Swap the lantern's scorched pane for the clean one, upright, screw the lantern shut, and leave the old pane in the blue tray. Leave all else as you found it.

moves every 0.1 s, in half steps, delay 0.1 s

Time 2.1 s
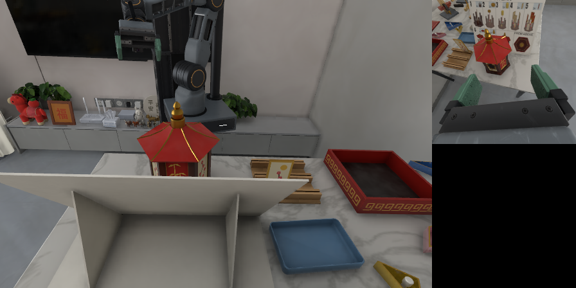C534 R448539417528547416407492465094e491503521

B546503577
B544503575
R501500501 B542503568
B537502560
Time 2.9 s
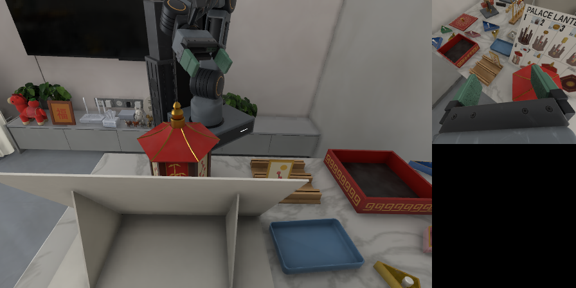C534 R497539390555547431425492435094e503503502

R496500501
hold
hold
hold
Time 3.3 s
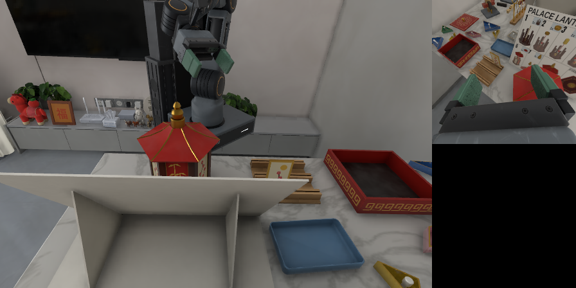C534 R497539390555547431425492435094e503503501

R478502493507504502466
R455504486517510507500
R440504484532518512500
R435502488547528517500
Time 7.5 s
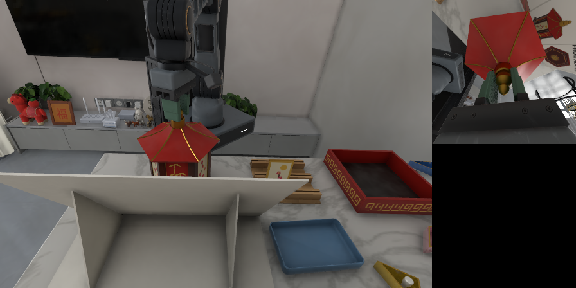C534 R476561371500600501470501405027e489501454

R501500501501380499500
R501498501500380500500
R503498503500378500500
R503498503500378500500
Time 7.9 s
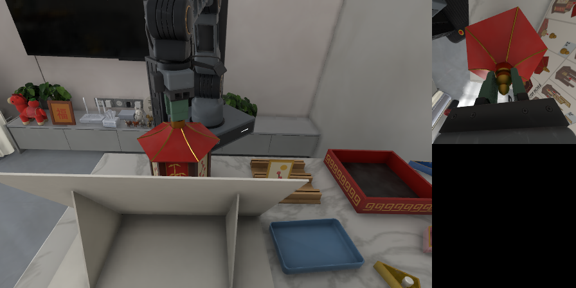C534 R476561371501600501553501415027e489501454

R501498501501378499500
R501500501501380499500
R500498503501380499500
R500498503499380499500
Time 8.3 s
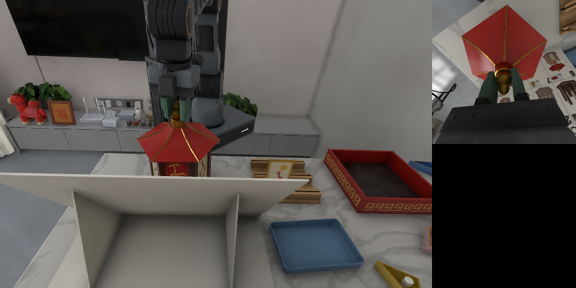C534 R476561371500600502599500485027e489501454

R500498503499378499500
R500498503501378499500
R500498503501380499500
R500498503500380500500
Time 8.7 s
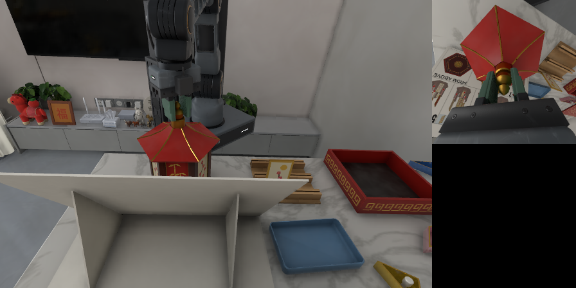C534 R476561371500600501575499566027e489501454

R500498503500380500500
R499498501500378500500
R499498501500378500500
R499498501500380500500
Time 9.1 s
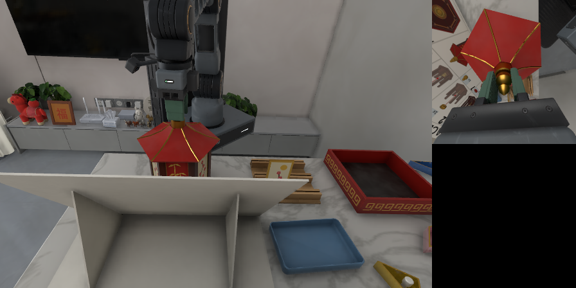C534 R476561371500600501499499600027e489501454

R499498501500380500500
R499498501499380499500
R499498501499388499514
R500498500500428500510
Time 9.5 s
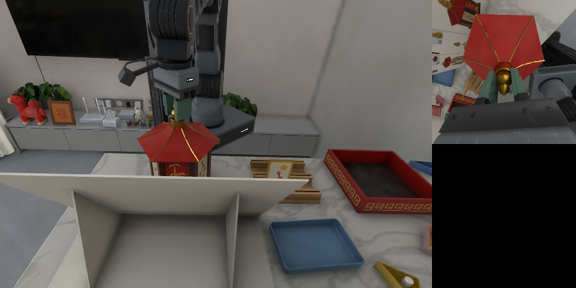C534 R476561371500600501423499564027e489501454

R500498500500472500500
hold
hold
hold
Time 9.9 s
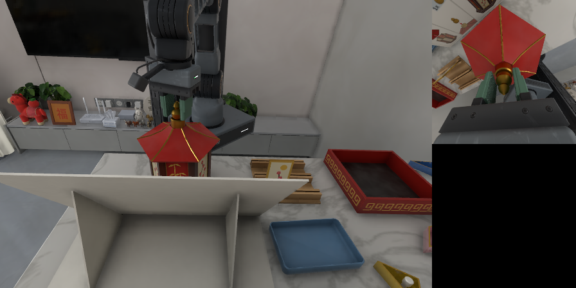C534 R476561371500600501407500537038e489501454

R500500500500508500500
R500500500500546500500
R500500500500590500500
R500500500500612500500
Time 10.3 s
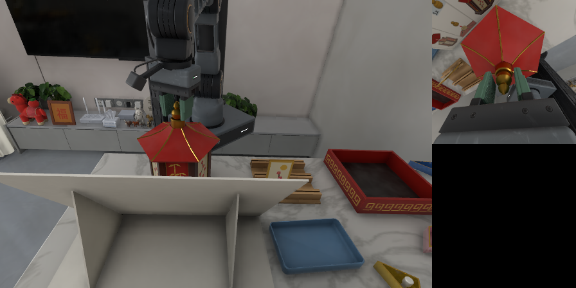C534 R476561371500600501417500556037e489501454

R500500500501616501500
R500500500501618501500
R500500500500618500500
R500500500500618500500
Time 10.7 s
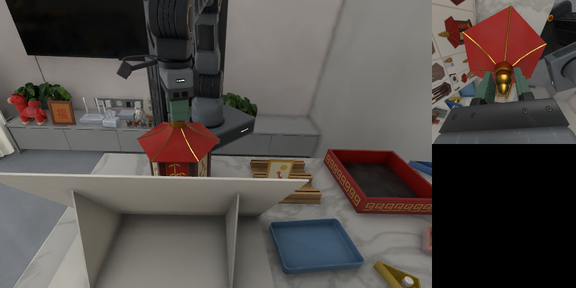C534 R476561371500600501476499597037e489501454

R500500500500618500500
R500500500500616500500
R500500500500616500500
R500500500501618501500
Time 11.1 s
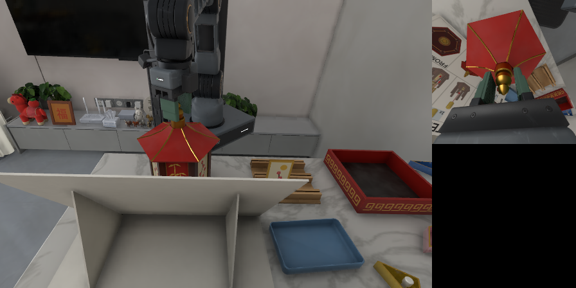C534 R476561371500600501556499583037e489501454

R500500500501618501500
R500500500500616500500
R500500500500616500500
R500500500500618500500
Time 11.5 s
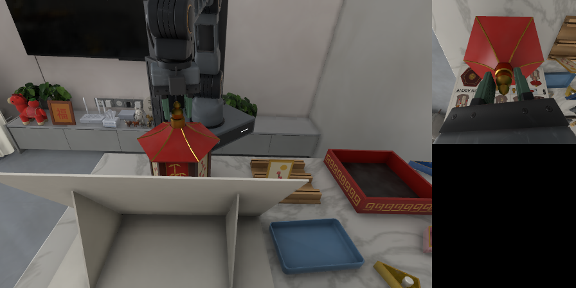C534 R476561371500600501599500513037e489501454

R500500500500618500500
R500500500500618500500
R500500500501616501500
R500500500501616501500
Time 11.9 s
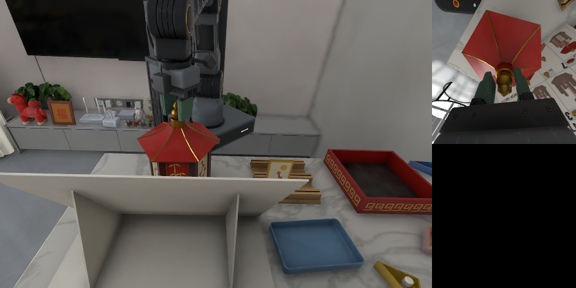C534 R476561371501600501575500434037e489501454

R500500500500618500500
R500500500500618500500
R500500500500618500500
R500500500500616500500
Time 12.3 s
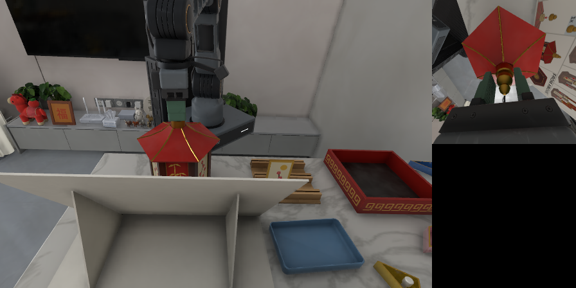C534 R476561371501600501501501400037e489501454

R500500500500610500481
R500500500501570501500
R500500500501528501500
hold
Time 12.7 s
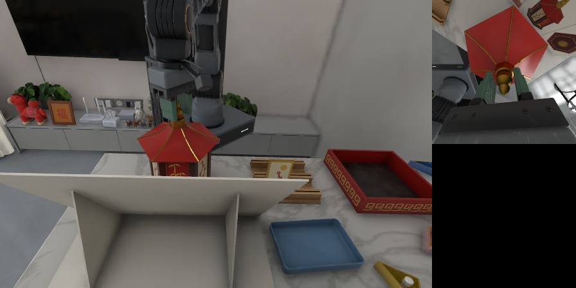C534 R476561371501600501435501424031e489501454

hold
hold
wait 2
R501500501500452500500
R501500501499406499500
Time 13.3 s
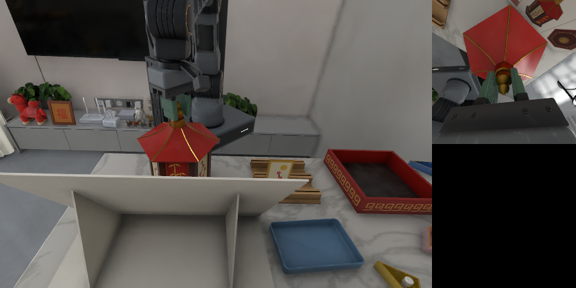C534 R476561371501600501433501425027e489501454

R501500501499384499500
R501500501500382500500
R501500501500380500500
R501500501500380500500
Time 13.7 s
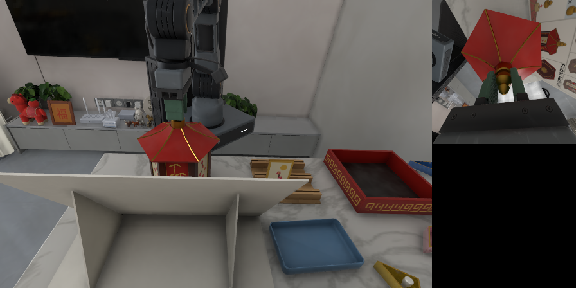C534 R476561371501600501500501400027e489501454

R501500501501382499500
R501500501501382499500
R501500501501380499500
R500500503500380497500
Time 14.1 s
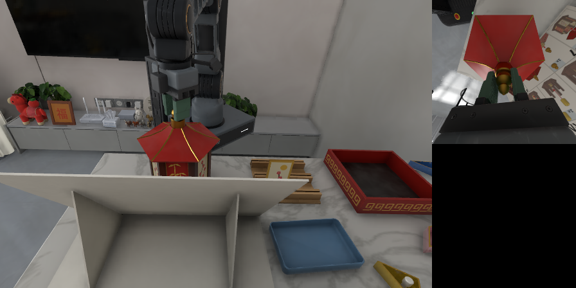C534 R476561371500600501582501442027e489501454

R500500503500382497500
R500498503500382500500
R500498503500382500500
R500498503500380500500
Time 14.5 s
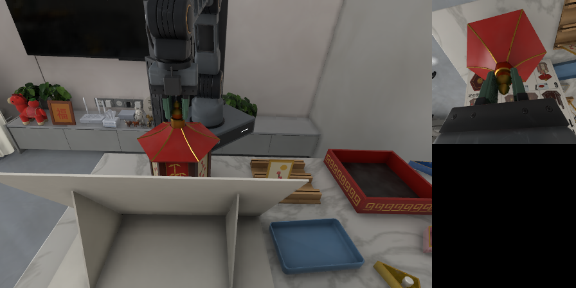C534 R476561371500600501599499512027e489501454

R500498503500380500500
R500498503500382500500
R500498503500382500500
R500498503501382499500
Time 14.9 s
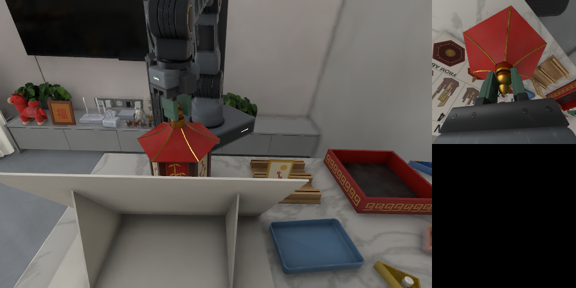C534 R476561371500600501557499582027e489501454

R499498501501380499500
R499498501501380499500
R499498501499382499500
R499498501499382499500
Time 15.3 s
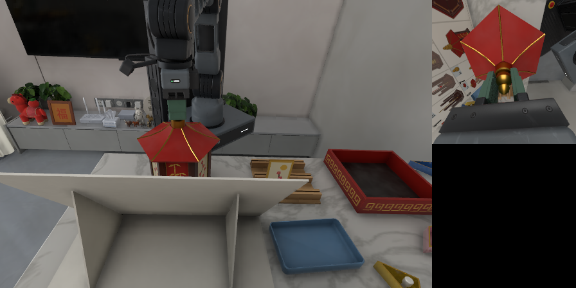C534 R476561371500600501465499594027e489501454

R499498501500382500500
R499498501500390500515
R500498500500430500510
R500498500500472500500
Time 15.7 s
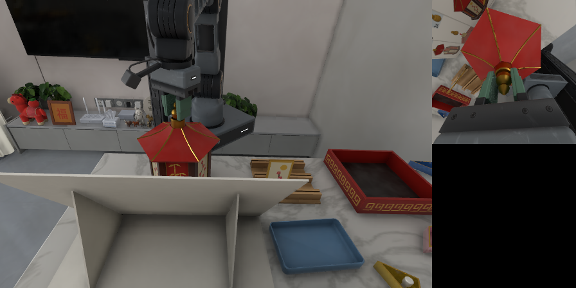C534 R476561371500600501412500548027e489501454

hold
hold
hold
R500500500500508500500
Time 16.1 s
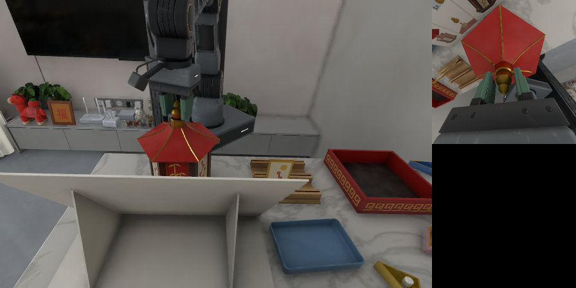C534 R476561371500600501407500536037e489501454

R500500500500548500500
R500500500500590500500
R500500500500612500500
R500500500500616500500
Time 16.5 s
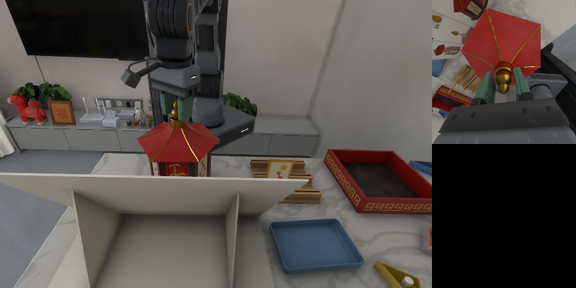C534 R476561371500600501423499564037e489501454

R500500500500618500500
R500500500501618501500
R500500500501618501500
R500500500501618501500
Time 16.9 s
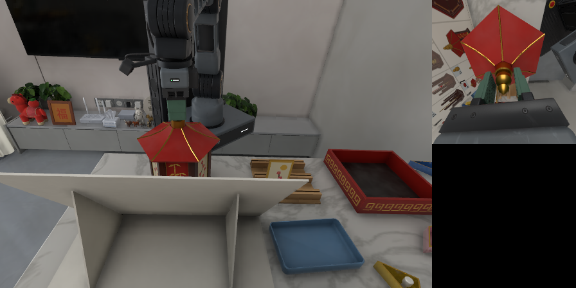C534 R476561371500600501497499600037e489501454

R500500500500616500500
R500500500500616500500
R500500500500618500500
R500500500501618501500
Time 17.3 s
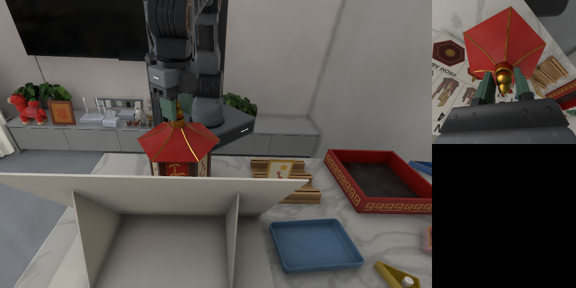C534 R476561371500600501572499569037e489501454

R500500500501618501500
R500500500500616500500
R500500500500616500500
R500500500500618500500
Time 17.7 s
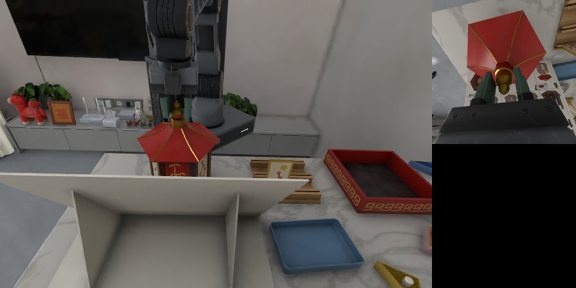C534 R476561371501600502600500492037e489501454

R500500500501618501500
R500500500501618501500
R500500500500616500500
R500500500500616500500
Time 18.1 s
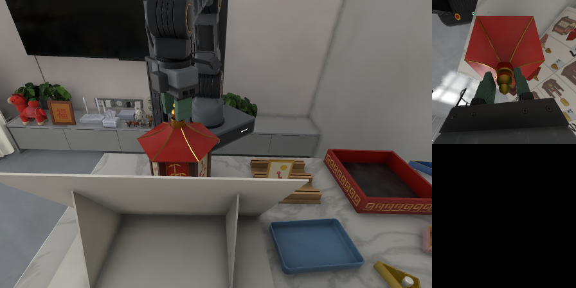C534 R476561371501600502560501420037e489501454

R500500500500618500500
R500500500501618501500
R500500500501616501500
R500500500500608503481
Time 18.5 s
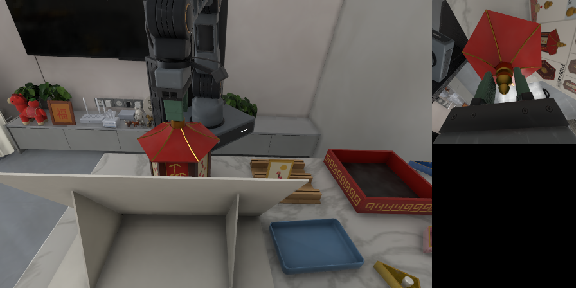C534 R476561371501600501480502402037e489501454

R500500500499570501500
R500500500500528500500
hold
R500500500500500500500
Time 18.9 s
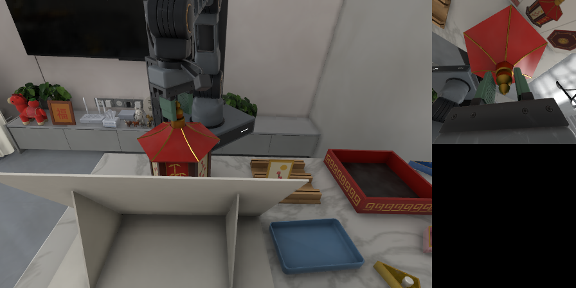C534 R476561371501600501434501425034e489501454

hold
hold
hold
R501500501500454500500
R501500501500406500500
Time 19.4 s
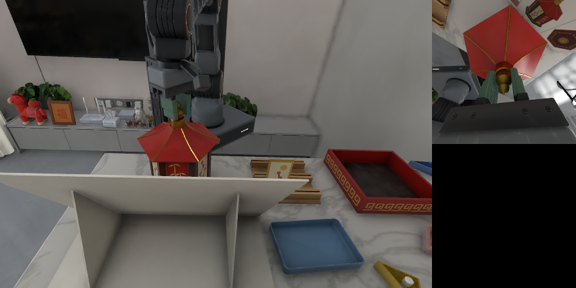C534 R476561371501600501434501425027e489501454

R501500501499384499500
R501500501499382499500
R501500501500382500500
R501500501500380500500
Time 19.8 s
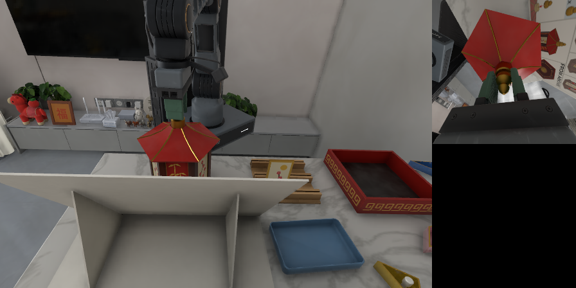C534 R476561371501600501501501400027e489501454

R501500501501380499500
R501500501501382499500
R500500503500382500500
R500500503500382500500
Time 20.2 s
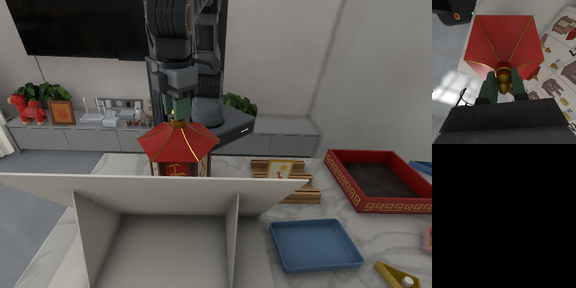C534 R476561371501600501575500434027e489501454

R500500503501380499500
R500500503501380499500
R500500503500382500500
R500500503500382500500
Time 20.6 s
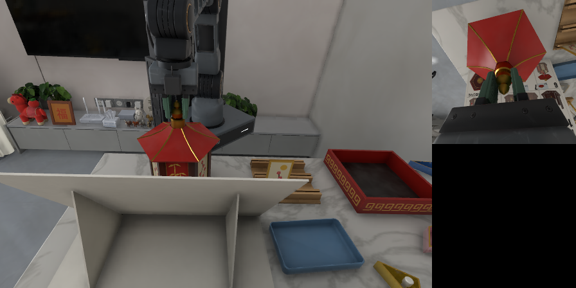C534 R476561371500600502599500513027e489501454

R500500503501382499500
R500500503501380499500
R500500503500380500500
R500500503500382500500
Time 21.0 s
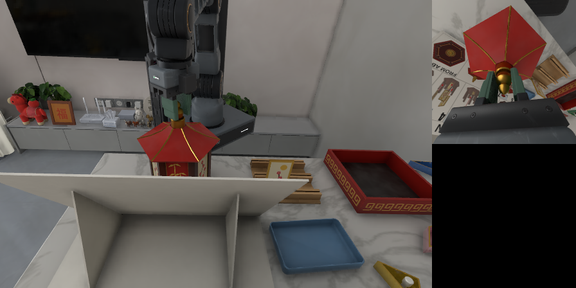C534 R476561371500600501557499582027e489501454

R499500501500382500500
R499500501501382499500
R499500501501382499500
R499500501500382500500
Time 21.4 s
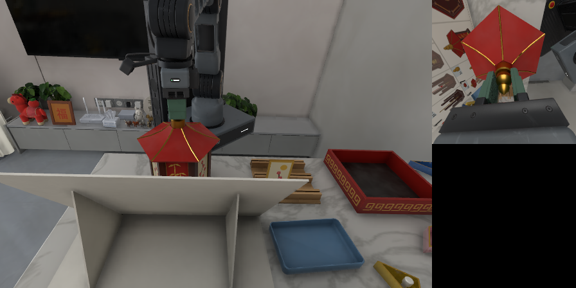C534 R476561371500600501476499597027e489501454

R499500501500382500500
R499498501500390500515
R500500500499430499510
R500500500500472500500
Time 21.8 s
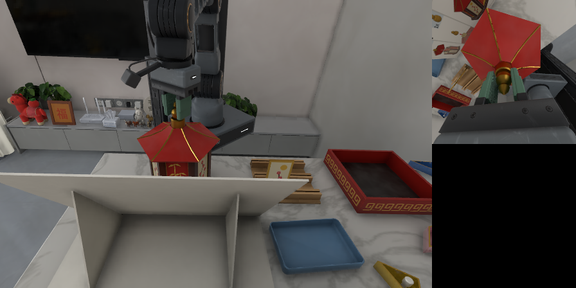C534 R476561371500600501412499548027e489501454

hold
hold
hold
R500498500499508499500
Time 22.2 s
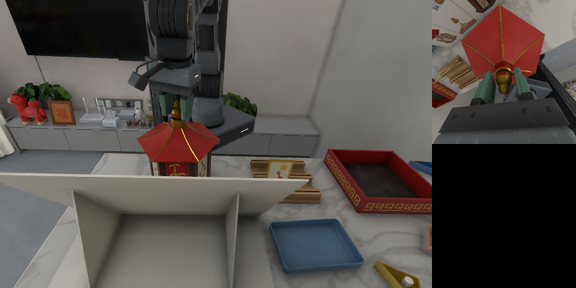C534 R476561371500600501407499537037e489501454

R500498500500546500500
R500500500500590500500
R500502500500612500500
R500500500500618500500
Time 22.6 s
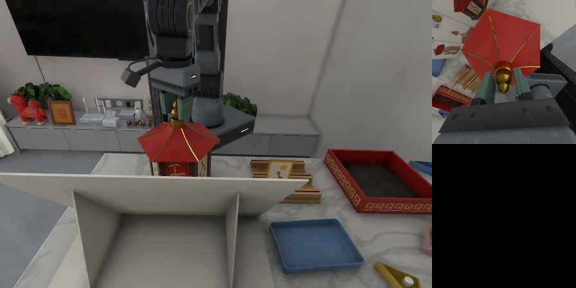C534 R476560371500600501423499564037e489501454

R500498500501618501500
R500500500501618501500
R500500500500616500500
R500500500500616500500
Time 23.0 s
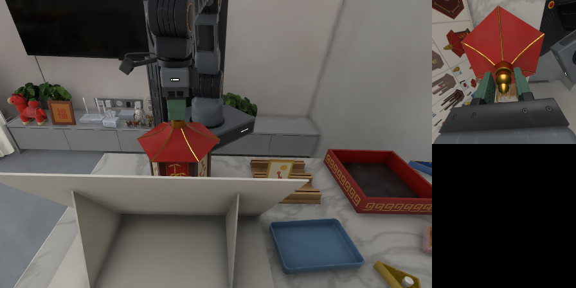C534 R476560371500600501497499600037e489501454

R500500500500618500500
R500500500501618501500
R500500500501618501500
R500500500500616500500
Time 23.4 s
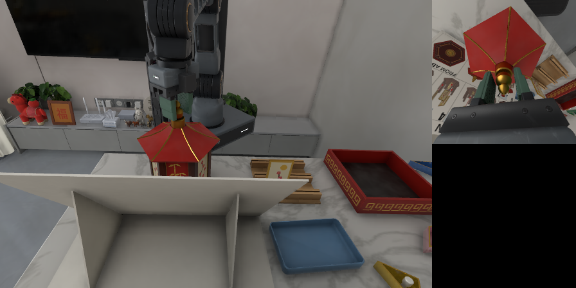C534 R476560371500600501573499569037e489501454

R500500500500616500500
R500500500500618500500
R500500500501618501500
R500500500501618501500
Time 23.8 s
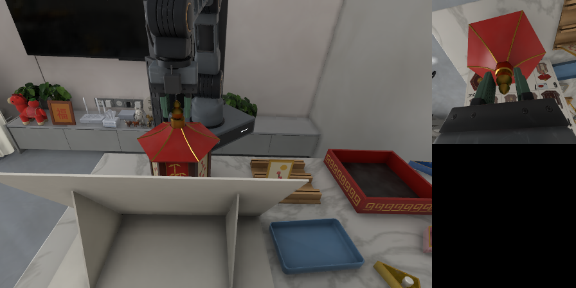C534 R476560371501600501598500481037e489501454

R500500500500616500500
R500500500500616500500
R500500500500618500500
R500500500500618500500
